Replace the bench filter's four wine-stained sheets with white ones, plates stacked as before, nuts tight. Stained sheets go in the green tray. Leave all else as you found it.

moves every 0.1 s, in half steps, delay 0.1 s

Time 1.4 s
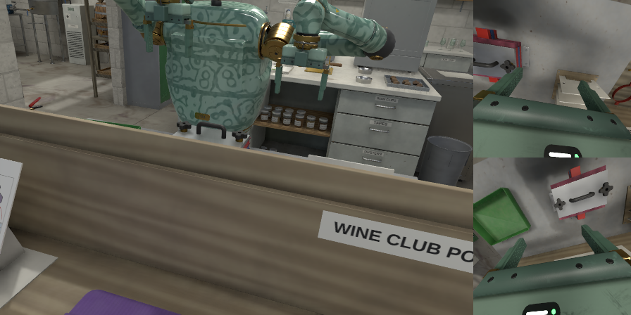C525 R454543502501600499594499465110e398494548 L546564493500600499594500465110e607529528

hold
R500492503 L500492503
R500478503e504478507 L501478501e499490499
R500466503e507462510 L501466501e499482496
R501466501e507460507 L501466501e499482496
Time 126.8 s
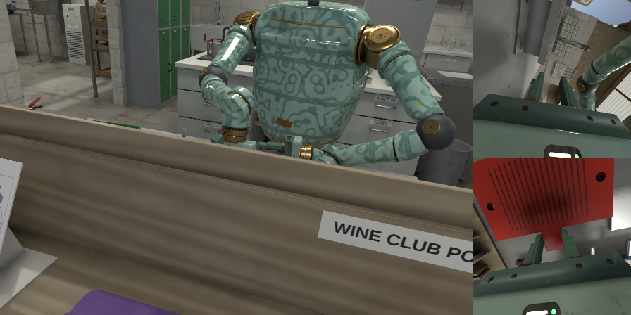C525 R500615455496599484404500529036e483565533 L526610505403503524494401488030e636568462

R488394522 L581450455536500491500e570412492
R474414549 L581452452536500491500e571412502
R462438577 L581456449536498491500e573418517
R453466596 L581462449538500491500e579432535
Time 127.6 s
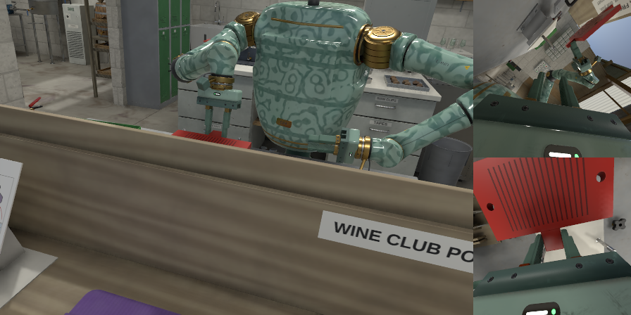C525 R487592483495598483404500529036e455561553 L560593483403504524482421441030e667539473

R477498549 L586488433537500490500
R491498525 L586492433536500491500
L586494431536500491500
L583494431536500491500
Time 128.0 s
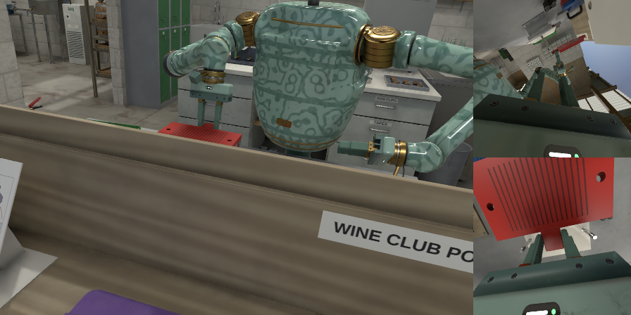C525 R483592491495599484404500529036e451561559 L576591470403505525477438425030e672535480

L583492431536500491500
R499498501497502500500 L584492432536500491500
L583494431536500491500
L572496427537500490500
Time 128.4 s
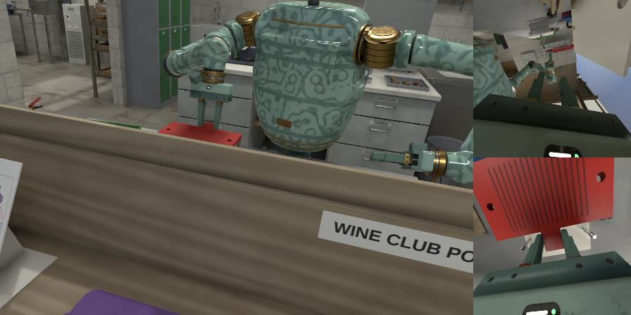C525 R483592491495599484404500530036e450561559 L595590454404505527473464411030e674534482

L558500424537500490500
L532506423533500491500
L511512427529500492500
L493512440523498495500
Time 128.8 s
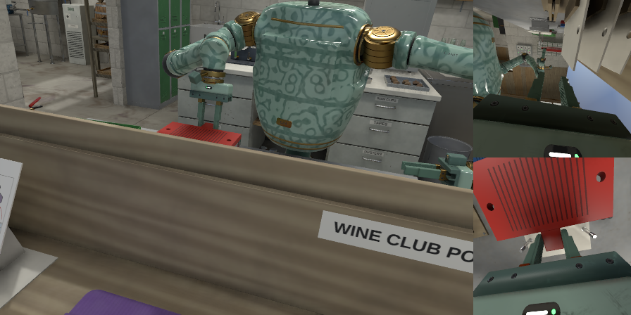C525 R483592491495599484404500530036e450561559 L605591439404505528471489405030e667538474

L489512459516498496500
L491506478
L496502493501500499500
hold
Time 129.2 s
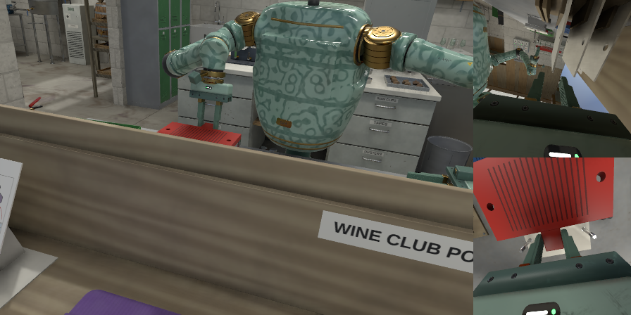C525 R483592491495599484404500530036e450561559 L604593431404505528472499404030e663541469

hold
R505498517 L484500507501500501490
R512500536 L469500510
R518502560499498501500 L461500514
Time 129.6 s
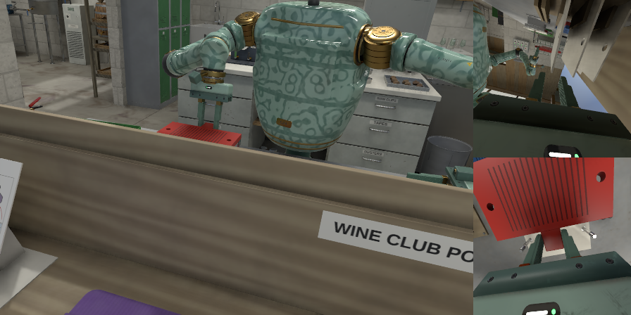C525 R484592493495598483405500530036e449561561 L602593432404504529471500404020e662541469

R521504579 L463502513
R525506586e479502547 L467502512
R523504580e483504543 L473500509
R518504563500498500500e488502534 L483500505
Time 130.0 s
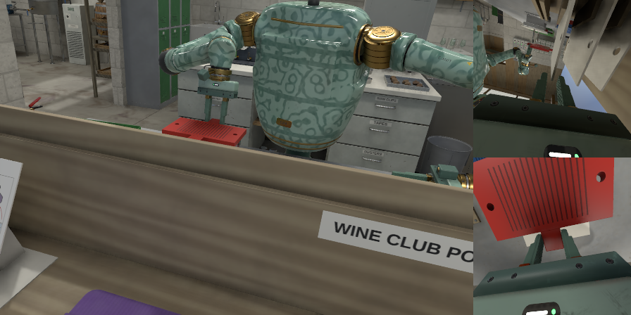C525 R488593507495598483404500529036e445561568 L595593434404504529471500404020e662541469

R513504543 L494500503500500500480
R508510523
R503518509
R501524501
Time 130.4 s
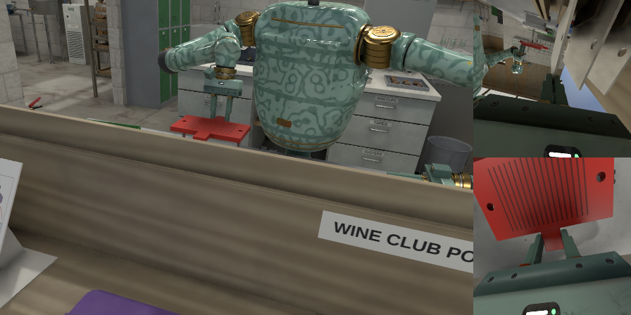C525 R491596517495598483404500528036e444562574 L593593435404504528472500404003e662541469

R500530500
R500548500
R501562499
R501560501
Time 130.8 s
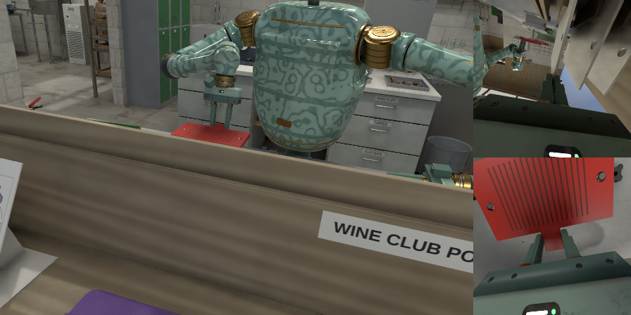C525 R491605517495599484404500528036e447570577 L593593435404504528472500404003e662541469

R501548501e522544523
R500534500
R500522500500500500519
R500510500
